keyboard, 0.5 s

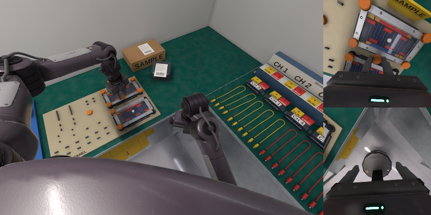R 103 579 235, 0 100 0, 98 0 -21, 110. L -223 650 478, 0 100 0, 63 0 78, 29. Camera 721, 0 85 52, 100 0 0

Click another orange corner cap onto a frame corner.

L> d106 f1 w16 q33 x6
